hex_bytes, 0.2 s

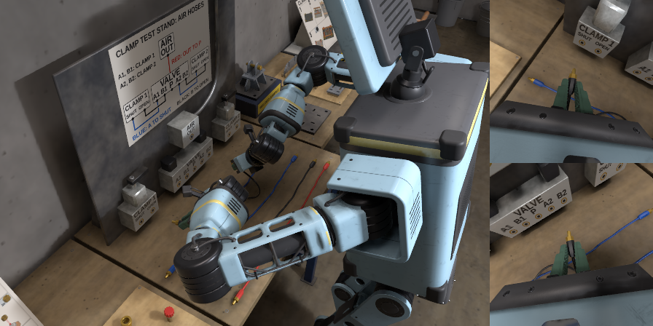R -14 961 1064, -42 76 50, 77 0 63, 14. L -162 960 819, -64 75 17, 25 -1 97, 14. Base. Camera 1082, 1 67 75, 100 -1 0

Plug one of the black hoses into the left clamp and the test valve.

7D065189593580E6A1FFF8158AE8C96CF7FC96BFFF800800800
